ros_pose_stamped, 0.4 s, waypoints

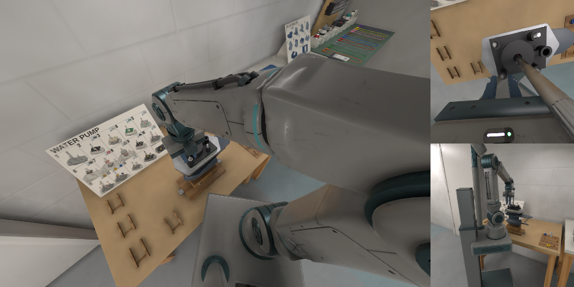R 222 284 317, 0 0 -100, 70 -71 0, 24. Base. Head 9 55. Camera -5 161 740, 57 9 -82, 15 -99 0
pose: {position: {x: 0.2218, y: 0.2840, z: 0.3169}, orientation: {x: 0.926, y: 0.378, z: -0.002, w: 0.001}}
gripper: {position: 0.0242}
base: {forward: 0.0000, left: 0.0000, turn_left: 0.000}
head: {pan: 0.153, tilt: 0.958}

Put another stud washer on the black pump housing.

pose: {position: {x: 0.2269, y: 0.2358, z: 0.3410}, orientation: {x: 0.925, y: 0.381, z: -0.001, w: -0.001}}
base: {forward: 0.0001, left: 0.0000, turn_left: 0.000}
